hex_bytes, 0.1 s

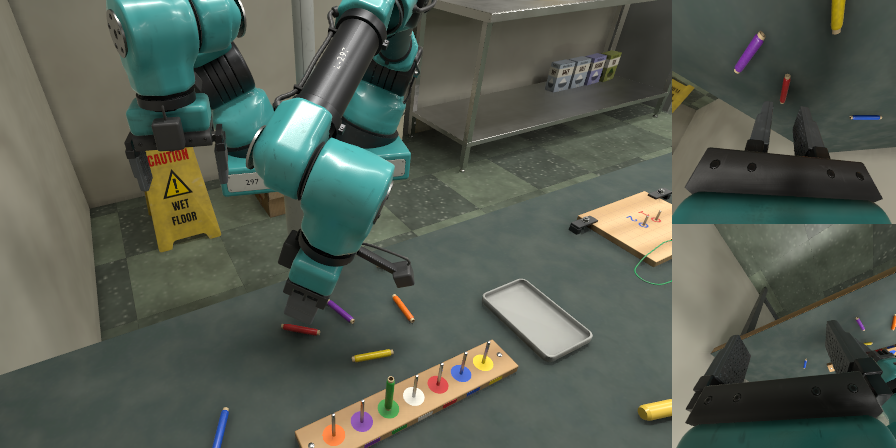R -213 302 548, 0 100 0, 99 0 17, 94. L -45 423 421, -31 95 6, -27 -2 -96, 28. Camera 485, -1 58 82, 100 1 0

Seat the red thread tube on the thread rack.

8008008008008008000008028068138047C77F8B40
